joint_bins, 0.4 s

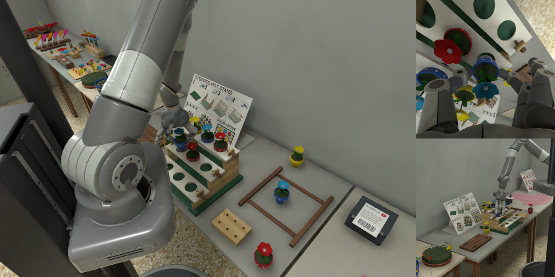R joints -43 45 31 119 -69 27 -40, 234 470 181, 6 14 -99, -91 41 1, 54, tips 0 -40 176, 30 98 175, 0 37 178, -30 103 173. Torso joints 927. Base. Camera 185 -384 856, 15 76 -63, 97 -25 -6

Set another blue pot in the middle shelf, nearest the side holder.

118 138 116 125 115 118 146 66 128 128 128 128 128 128 128 128 128 128 128 128 128 128 128 128
